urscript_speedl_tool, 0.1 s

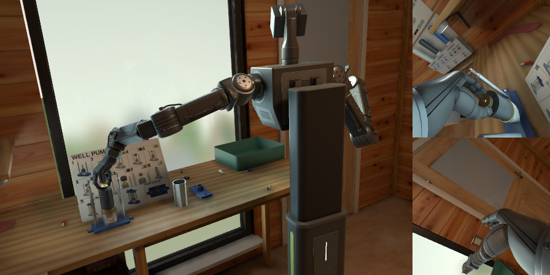R 607 184 1727, -87 -12 48, 46 16 87, 81, tips 13 -10 103, 18 89 104, 3 90 105, -11 90 102, -24 88 86. L -446 478 1173, 0 100 0, 65 0 76, 25, tips 13 -20 105, 19 -58 106, 5 -57 106, -8 -33 55, -18 -33 50. Base. Camera 656, -2 26 97, 100 8 0

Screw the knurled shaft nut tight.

speedl(in_tool([0.000, 0.000, 0.000, 0.00, 0.00, 0.00]), a=5) # right
rq_move(0) # right
set_thumb([0.000, 0.000, 0.000]) # right
set_index([0.000, 0.000, 0.000]) # right
set_middle([0.000, 0.000, 0.000]) # right
set_ring([0.000, 0.000, 0.000]) # right
set_little([0.000, 0.000, 0.000]) # right
speedl(in_tool([0.000, 0.000, 0.000, 0.00, 0.00, 0.00]), a=5) # left
rq_move(190) # left
set_thumb([0.000, 0.000, 0.000]) # left
set_index([0.000, 0.012, 0.000]) # left
set_middle([0.000, 0.013, 0.000]) # left
set_ring([0.000, 0.000, 0.000]) # left
set_little([0.000, 0.000, 0.000]) # left
set_base([0.000, 0.000, 0.00])
